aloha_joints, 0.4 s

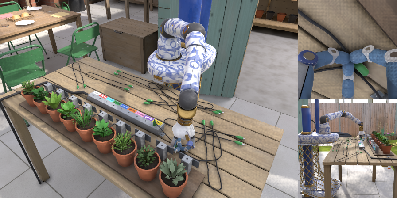R joints -54 71 -31 60 33 52 100, 550 386 2, 9 1 -100, 24 -97 1, 0, tips 0 -4 134, 10 7 132, -5 5 134. Torso joints 561. Base. Camera 1142 674 736, -64 -50 -58, -60 80 -1
[-0.940, 1.239, -0.535, 1.043, 0.576, 0.916, 1.740, 0.00, 0.000, -0.004, 0.134, 0.010, 0.007, 0.132, -0.005, 0.005, 0.134, 0.561, 0.000, 0.000, 0.000]

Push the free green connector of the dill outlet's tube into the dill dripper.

[-0.950, 1.194, -0.545, 1.053, 0.562, 0.951, 1.747, 0.00, 0.000, 0.001, 0.130, 0.007, 0.004, 0.130, 0.000, 0.000, 0.130, 0.561, 0.000, 0.000, 0.000]
